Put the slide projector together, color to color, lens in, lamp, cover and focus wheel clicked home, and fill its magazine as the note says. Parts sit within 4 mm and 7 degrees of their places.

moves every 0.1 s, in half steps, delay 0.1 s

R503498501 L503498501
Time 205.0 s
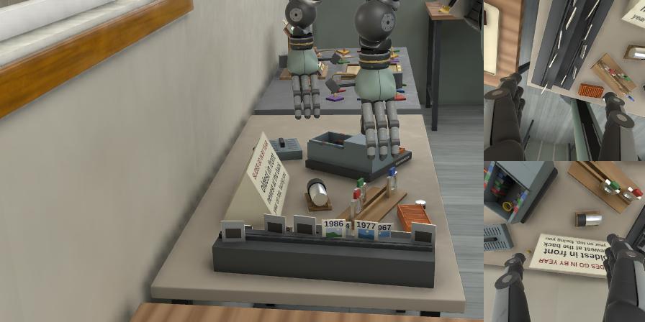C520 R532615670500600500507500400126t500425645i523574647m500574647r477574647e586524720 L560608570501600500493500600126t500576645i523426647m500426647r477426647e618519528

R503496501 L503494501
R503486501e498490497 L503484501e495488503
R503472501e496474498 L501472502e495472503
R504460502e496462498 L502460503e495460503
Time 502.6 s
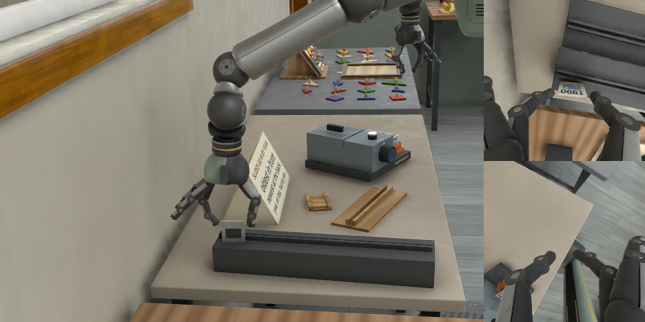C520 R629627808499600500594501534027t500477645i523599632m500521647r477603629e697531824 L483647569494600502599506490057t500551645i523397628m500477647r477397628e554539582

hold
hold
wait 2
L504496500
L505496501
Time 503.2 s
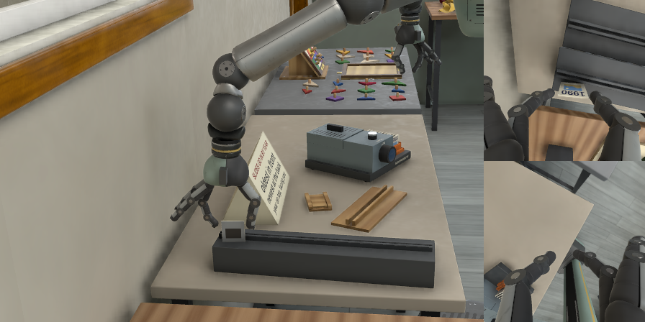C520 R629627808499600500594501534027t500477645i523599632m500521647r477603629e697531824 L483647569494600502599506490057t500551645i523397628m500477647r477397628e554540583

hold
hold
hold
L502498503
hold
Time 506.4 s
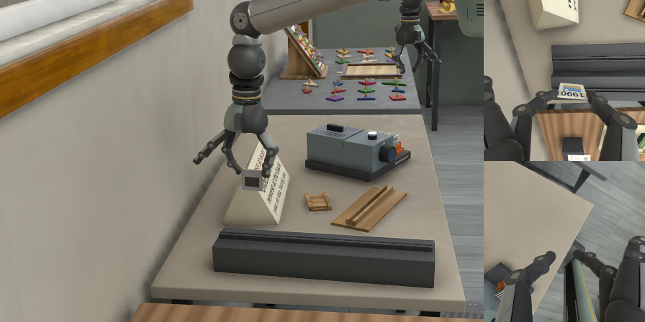C520 R629626808499600500594501534027t500477645i523599632m500521647r477603629e697531824 L497626592495600502592505462044t500545645i523397628m500484646r477397628e565528569

L567498609498542497500
L567500609500542496500
L566500607500542496500e471488530
L565498610498542497500
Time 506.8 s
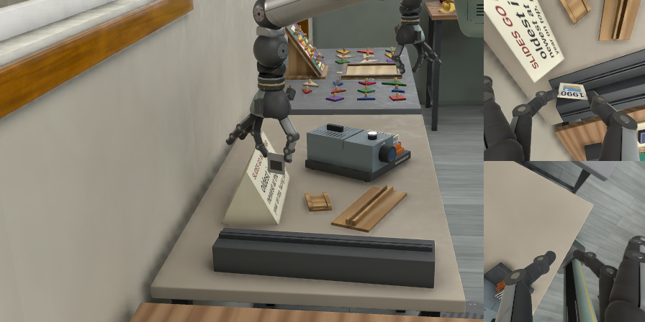C520 R629627808499600500594501534027t500477645i523599632m500521647r477603629e697531824 L511626615497600500576502435044t500545645i523397628m500484646r477397628e564528570

L564498608498540497500
L569500608500540496500
L567498609500540496500e451490567
L566498607499540498500e448486583
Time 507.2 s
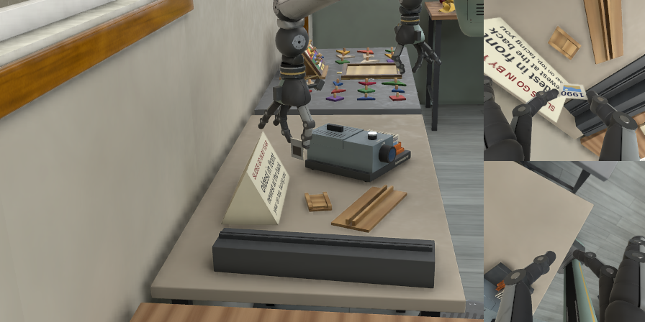C520 R629627808499600500594501534027t500477645i523599632m500521647r477603629e697531824 L526626639500600499552499414044t500545645i523397628m500484646r477397628e555526580

L566498607497540499500e448488590
L566498607497540499500e450492607
L567498609497540499500e455494615
L568498606497540499500e464496622
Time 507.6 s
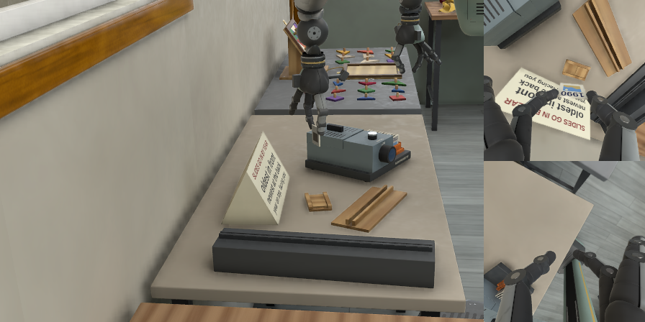C520 R629627808499600500594501534027t500477645i523599632m500521647r477603629e697531824 L540626663500600496523496403044t500545645i523397628m500484646r477397628e544523600

L565498606497540499500e473496626
L566500607497542499500e483500636
L568500606497542499500e494500635
L568498606498542501500e510480642
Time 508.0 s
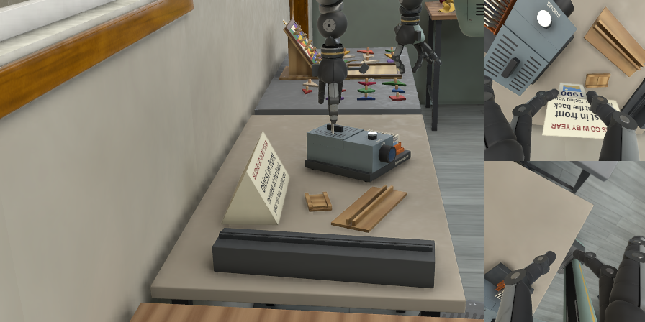C520 R629627808499600499594501534027t500477645i523599632m500521647r477603629e697531824 L554626686498600493492493401043t500545645i523397628m500483646r477397628e538522629

L565498606498542501500e523476641
L565498606498542501500e532488633
L566500603497540499500e544500625
L563504598497538499500
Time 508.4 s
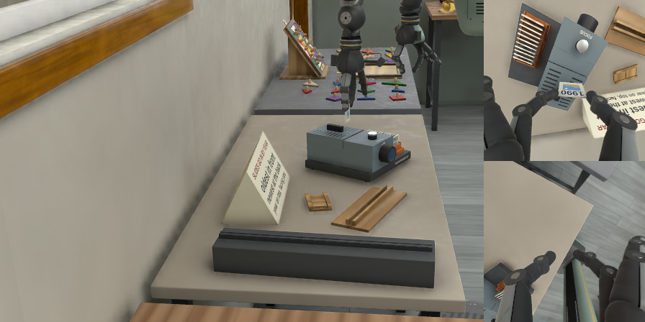C520 R629627808499600499594501534027t500477645i523599632m500521647r477603629e697530824 L568626711495600492461490408043t500545645i523397628m500483646r477397628e543519660

L555520588498534501500
L543536572500528500500
L531554547500518500500
L520562530501512502500
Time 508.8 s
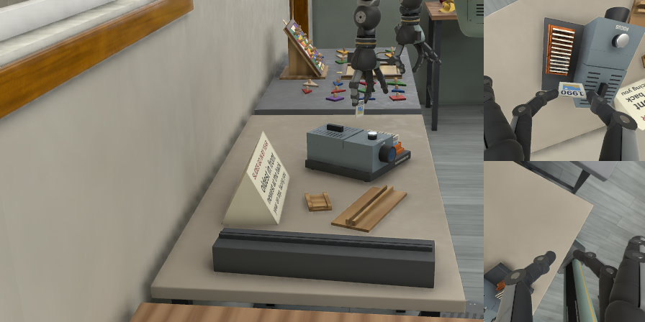C520 R630627808499600499594501534027t500477645i523599632m500521647r477603629e697531824 L579631730493599490439488422043t500545645i523397628m500483646r477397628e553523682

L509558511
L503548501502502499500
L501532497
L500514496
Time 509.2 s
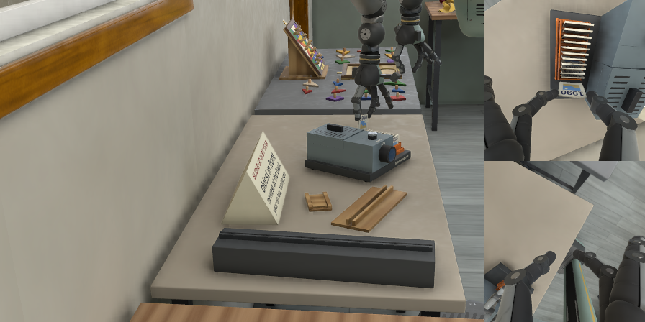C520 R629627808499600499594501534027t500477645i523599632m500521647r477603629e697531824 L582644735492599491434488425043t500544645i523397628m500483646r477397628e558532688

L501504497
hold
hold
hold
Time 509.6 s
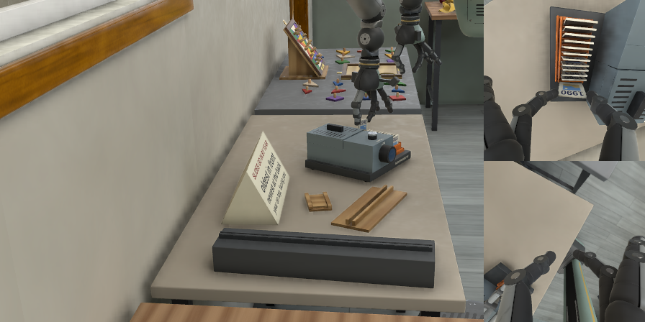C520 R629627808499600499594501534027t500477645i523599632m500521647r477603629e697531824 L582646735492599491434488425043t500544645i523397628m500483646r477397628e558534688

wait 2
L500500496
L499500494
hold
L501498497
hold
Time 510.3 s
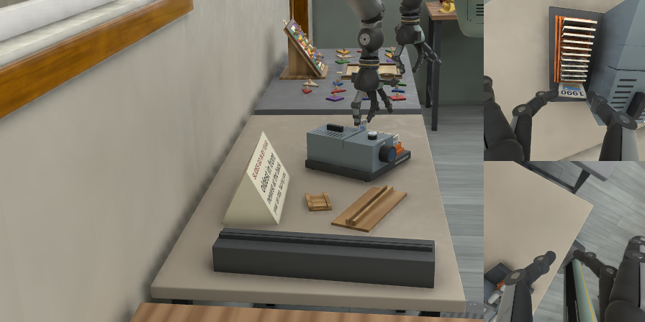C520 R629627808499600499594501534027t500477645i523599632m500521647r477603629e697531824 L581646734492599491434488425043t500544645i523397628m500483646r477397628e557534688

hold
L503500494499500503500
L505504488497502506500
L504508491
L502510496
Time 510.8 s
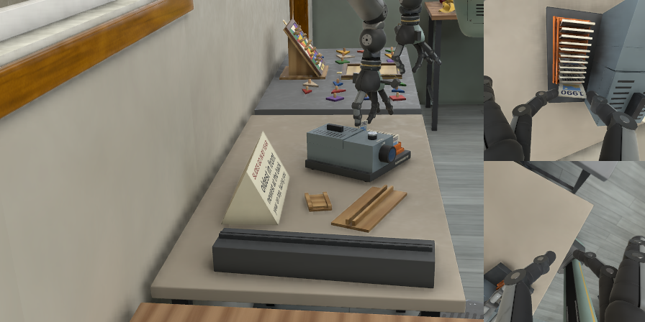C520 R629627808499600499594501534027t500477645i523599632m500521647r477603629e697531824 L582647733490599490434486426043t500544645i523397628m500483646r477397628e558534689

L502510499
L502508499502500499500
L500508496508500493500
L495510491514500488500
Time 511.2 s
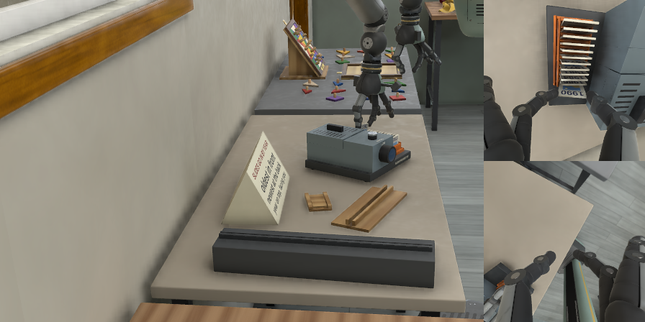C520 R629627808499600499594501534027t500477645i523599632m500521647r477603629e697531824 L582649734491599491434487426043t500544645i523397628m500483646r477397628e559536690

L493514488515500487500
L493516488515500489500
L497516490509500492500
L500514496506500494500
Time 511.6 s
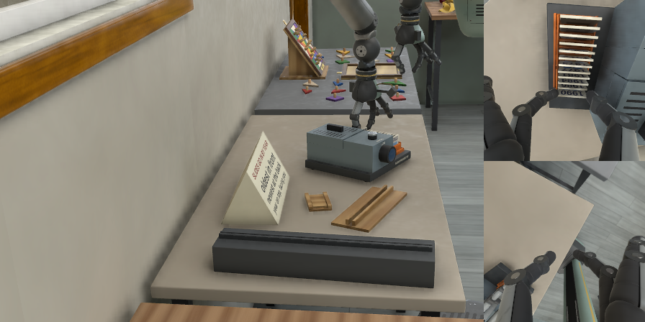C520 R629627808499600499594501534027t500477645i523599632m500521647r477603629e697531824 L581652732500600501433501425044t500544645i523397628m500483646r477397628e552538680

L499508498
hold
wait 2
Lt500511500m500495500
Lt500514498m500496499
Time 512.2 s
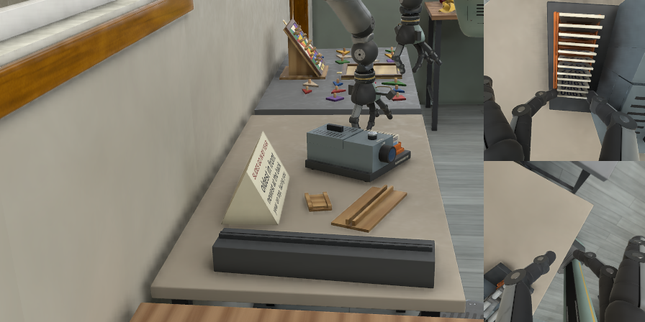C520 R629627808499600499594501534027t500477645i523599632m500521647r477603629e697531824 L581654732502600503433503425043t500544645i523397628m500483646r477397628e550540678

Lt500514498m500496499
Lt500505500m500496500
L502498496t500498501m500498501
Lt500493502
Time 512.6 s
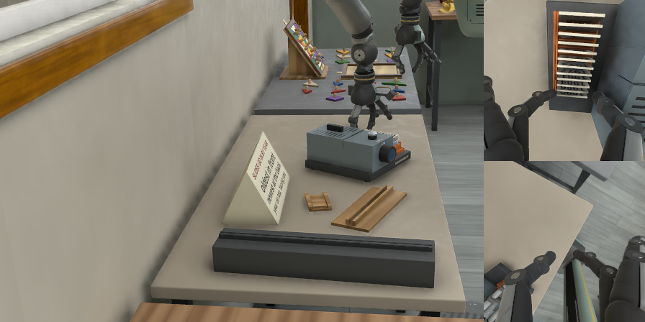C520 R629627808499600499594501534027t500477645i523599632m500521647r477603629e697531824 L581654732502600503433503425060t500556644i523397628m500478645r477397628e550540678

Lt500493501
Lt500497500
hold
Lt500501499
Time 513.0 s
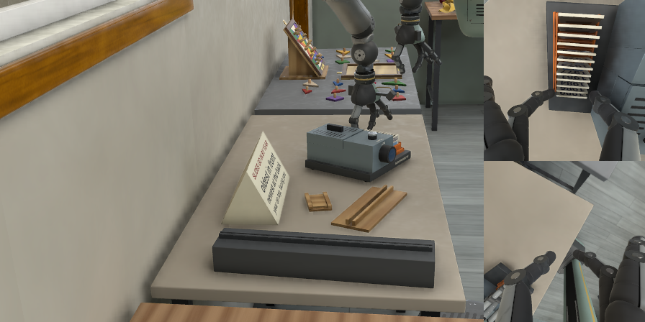C520 R629627808499600499594501534027t500477645i523599632m500521647r477603629e697531824 L581654732502600503433503426055t500550646i523397628m500477646r477397628e550540677

hold
Lt500501500
hold
L501496497
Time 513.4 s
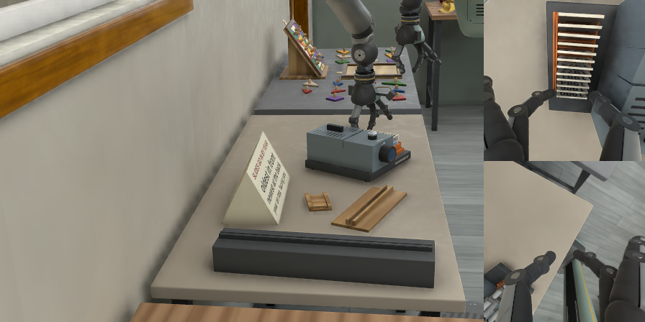C520 R629627808499600499594501534027t500477645i523599632m500521647r477603629e697531824 L581654732502600503433503425056t500550645i523397628m500477646r477397628e550540677

L501488497
L501474497
L499452494
L494430485498500501500
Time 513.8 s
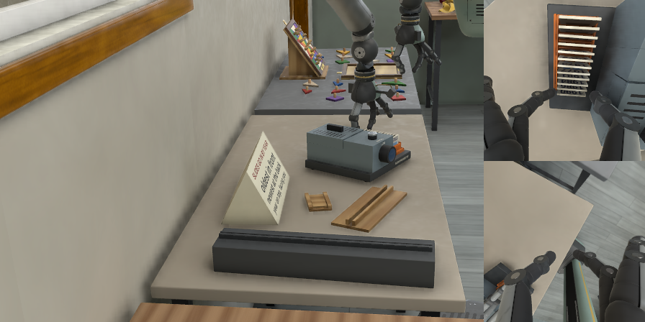C520 R629627808499600499594501534027t500477645i523599632m500521647r477603629e697531824 L581651732502600503433503426056t500551645i523397628m500477646r477397628e550538677

L489410472497500502500
L485408462
L482418457497500502500e486438464
L484438461e494448473
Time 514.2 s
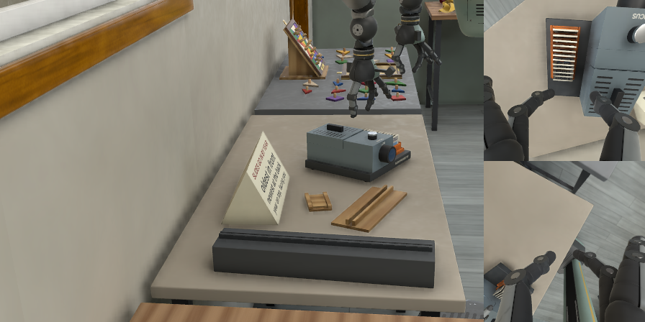C520 R629627808499600499594501534027t500477645i523599632m500521647r477603629e697531824 L579634727500600502433501426056t500551645i523397628m500477646r477397628e546526670

L489458472497500502500e496466481
L495478482
L500492491
hold
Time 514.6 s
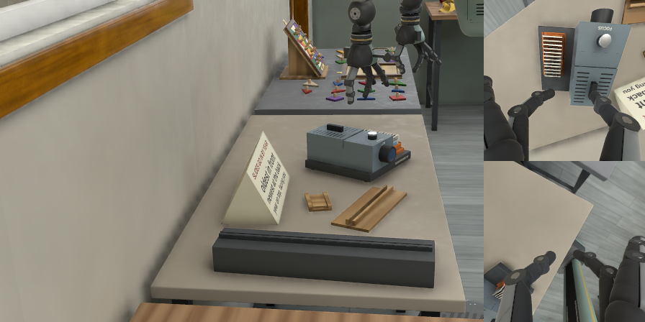C520 R629627808499600499594501534027t500477645i523599632m500521647r477603629e697531824 L576624721499600499433499425056t500551645i523397628m500477646r477397628e545518665

hold
hold
hold
hold
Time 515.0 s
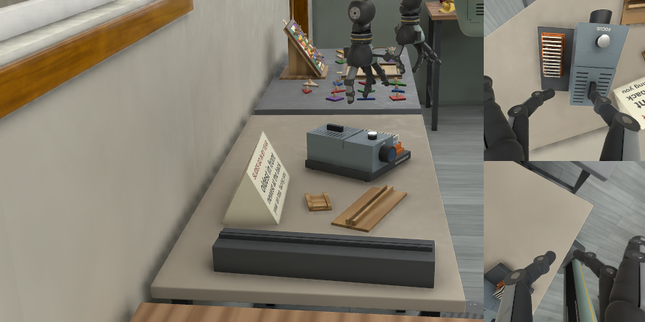C520 R629627808499600499594501534027t500477645i523599632m500521647r477603629e697531824 L576624721499600499433499425056t500551645i523397628m500477646r477397628e545518665

hold
hold
hold
hold
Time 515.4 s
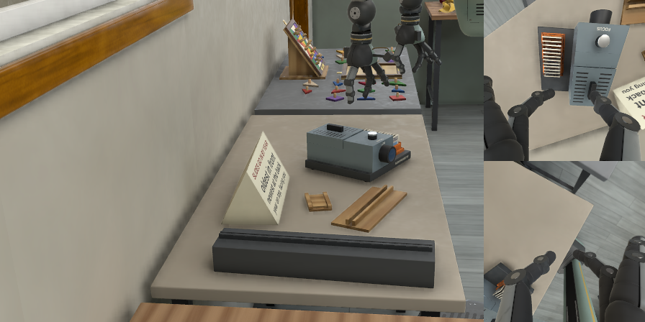C520 R629627808499600499594501534027t500477645i523599632m500521647r477603629e697531824 L576624721499600499433499425056t500551645i523397628m500477646r477397628e545518665

done
